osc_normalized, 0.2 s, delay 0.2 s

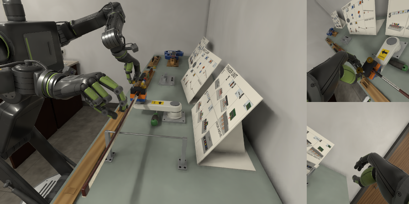R 540 -364 269, 72 -8 -69, 68 -9 72, 20, tips 15 29 124, 23 64 125, 7 65 125, -10 40 66, -22 39 59. L 462 99 187, -1 -1 -100, -43 -90 1, 16, tips 15 -32 124, 24 -62 125, 6 -64 125, -10 -43 56, -22 -42 51. Base. Camera 673 -737 470, -12 90 -42, 99 14 1

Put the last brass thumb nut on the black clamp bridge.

[-0.002, 0.002, 0.001, 0.000, 0.000, 0.000, 0.58, 0.000, 0.000, 0.000, 0.000, 0.000, 0.000, 0.000, 0.000, 0.000, 0.000, 0.000, 0.000, 0.000, 0.000, 0.000, 0.000, 0.000, -0.007, 0.000, 0.000, 0.000, 0.98, 0.000, 0.000, 0.000, 0.000, 0.000, 0.000, 0.000, 0.000, 0.000, 0.000, 0.000, 0.000, 0.000, 0.000, 0.000, 0.000, 0.000, 0.000]
